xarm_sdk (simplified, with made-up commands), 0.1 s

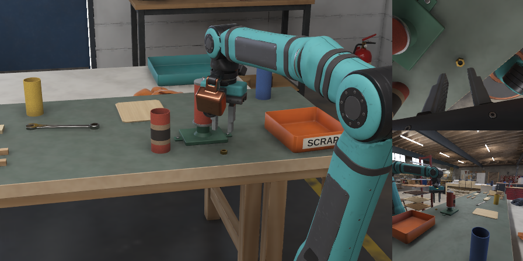R 416 158 977, 0 0 -100, -39 -92 0, 32. Camera -1025 277 1537, 93 -3 -37, -3 -100 1
arm.set_servo_cartesian([415.9, 157.8, 976.6, -179.9, -0.2, -22.9])
arm.set_gripper_position(245)

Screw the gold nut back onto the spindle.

arm.set_servo_cartesian([412.7, 153.8, 949.2, -179.9, -0.1, -19.8])
